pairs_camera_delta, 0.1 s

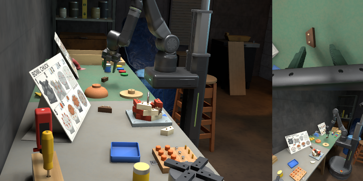R -172 -138 1974, -18 80 57, 90 37 -23, 56. Base. Camera 527, 5 -96 -28

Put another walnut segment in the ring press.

position x=-15 y=-6 z=+29 rotation rx=+0.2 ry=+0.0 rz=+0.6
